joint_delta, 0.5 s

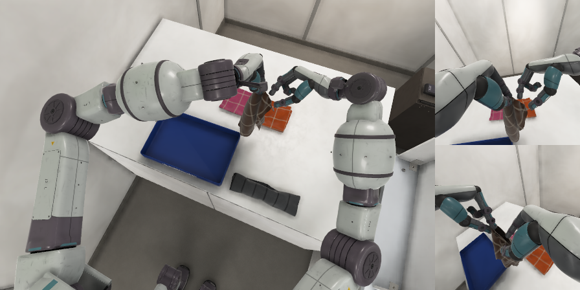R joints 104 25 -45 65 103 -82 14, 864 -37 1152, -49 56 -67, 79 62 -6, 13, tips 21 35 154, 23 82 155, 9 54 93. L joints 124 34 -74 98 58 -80 84, 853 21 1191, 17 -34 -93, -96 -25 -9, 0, tips 18 -47 153, 26 -61 154, 9 -56 78. Torso joints 405. Base. Camera 404 -83 1847, 30 20 -93, 45 -89 -4

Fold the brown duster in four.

R490502500519497508509499t500500500i500499500m500500500 L500500500500500500500501t505486496i501511495m500500500 B500500500
